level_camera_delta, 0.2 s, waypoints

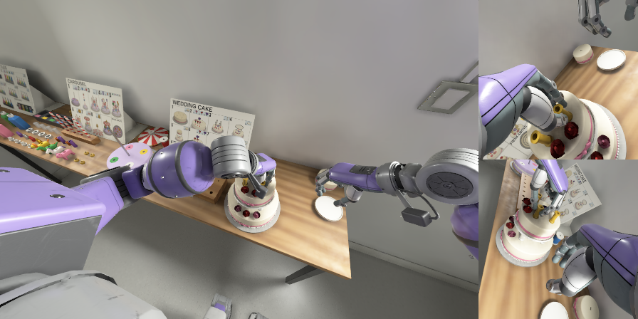R 246 390 215, -1 100 0, -64 0 77, 30, tips 15 24 125, 23 69 125, 6 70 125, -10 40 66. L 70 418 275, 2 100 2, -70 3 -72, 10, tips 16 -34 124, 25 -59 126, 7 -59 126, -10 -43 56. Base. Head 20 48. Camera 635, 0 74 67, 100 0 0

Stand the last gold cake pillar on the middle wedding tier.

R500500500500500500521t499485502i501519500m500510501r500500505 L500500500500500500490t502488496i498507498m500505498r500501501 B500500500
